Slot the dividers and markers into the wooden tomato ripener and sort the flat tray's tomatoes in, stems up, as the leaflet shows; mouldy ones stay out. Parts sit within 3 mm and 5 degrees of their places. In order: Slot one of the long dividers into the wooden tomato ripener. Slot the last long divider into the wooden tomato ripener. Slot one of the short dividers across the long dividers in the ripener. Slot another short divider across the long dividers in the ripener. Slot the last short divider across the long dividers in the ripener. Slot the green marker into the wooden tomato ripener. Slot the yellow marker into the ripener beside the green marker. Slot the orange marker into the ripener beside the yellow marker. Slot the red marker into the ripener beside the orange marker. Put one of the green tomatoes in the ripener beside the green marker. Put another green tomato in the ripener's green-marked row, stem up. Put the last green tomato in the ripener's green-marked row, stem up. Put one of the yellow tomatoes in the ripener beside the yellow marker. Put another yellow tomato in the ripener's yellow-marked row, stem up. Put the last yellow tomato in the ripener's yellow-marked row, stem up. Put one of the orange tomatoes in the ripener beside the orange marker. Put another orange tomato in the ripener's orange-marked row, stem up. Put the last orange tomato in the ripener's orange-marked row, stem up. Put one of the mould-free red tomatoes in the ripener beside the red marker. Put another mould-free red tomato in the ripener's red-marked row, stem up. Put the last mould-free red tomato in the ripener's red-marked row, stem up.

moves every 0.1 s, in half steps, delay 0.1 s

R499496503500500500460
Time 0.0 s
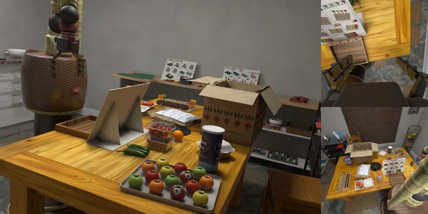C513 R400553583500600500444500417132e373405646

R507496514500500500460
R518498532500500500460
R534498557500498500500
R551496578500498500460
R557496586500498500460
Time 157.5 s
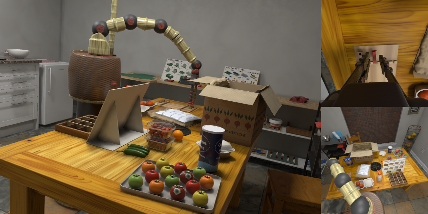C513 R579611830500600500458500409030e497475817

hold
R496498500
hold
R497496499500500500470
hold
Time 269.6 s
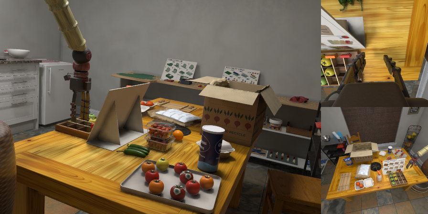C513 R420593568500600501458501409062e385446503

R547490413
R565494437
R587502455
R603504465
R609506467
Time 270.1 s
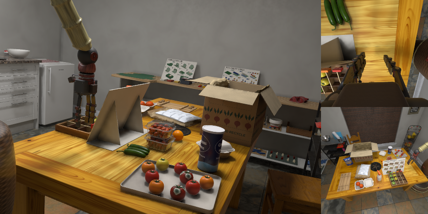C513 R436593550500600501458500409062e394445496

R609506469
R609510472
R611510473
R611510473
R612510475
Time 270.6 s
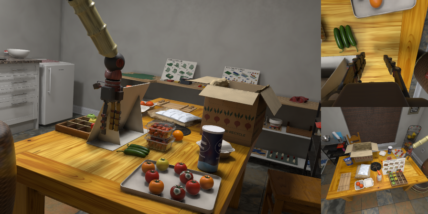C513 R465596542499600500458500409062e410452495

R610510475
R611510477
R609510476
R609512476
R609510476
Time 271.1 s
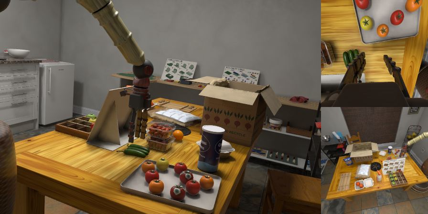C513 R494599536499600500458499409062e427464494

R606512475
R590518479
R570526484501500497500
R540526492
R516522497
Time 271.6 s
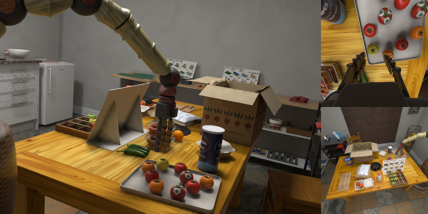C513 R518605530499600500458500409062e440477492

R503512501
R498502501
hold
hold
hold
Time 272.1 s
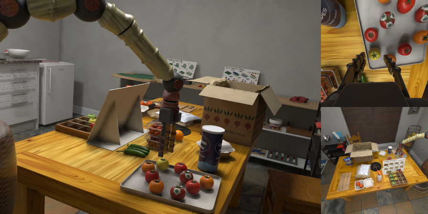C513 R519608530500600500458500409062e441478492

hold
R495496503
R493496503
hold
hold
hold
